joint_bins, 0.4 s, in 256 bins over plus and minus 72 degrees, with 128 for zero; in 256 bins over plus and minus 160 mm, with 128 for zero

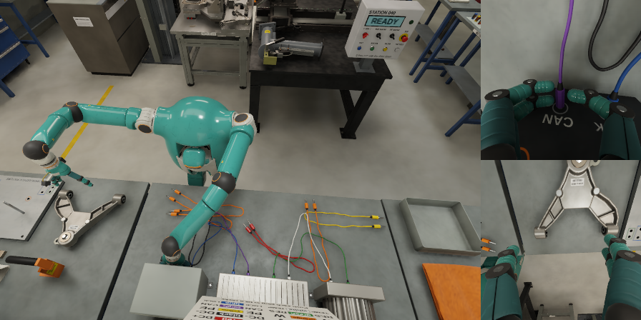R joints 7 102 20 100 -75 104 -74, 343 -503 1083, -1 0 -100, 0 -100 0, 126, tips 0 -75 146, 12 74 147, -12 74 147. L joints 107 16 -112 45 -55 58 131, 605 -21 869, 10 -13 -99, 1 99 -13, 17, tips 0 18 128, 12 -17 130, -12 -17 130. Torso joints 473. Base. Camera 815 285 1972, -59 -5 -80, -8 100 0

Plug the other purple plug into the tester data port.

128 128 128 128 128 128 128 255 128 128 128 128 128 128 128 128 128 128 128 128 127 128 128 128 13 128 123 128 128 133 128 128 133 129 128 128 128 128
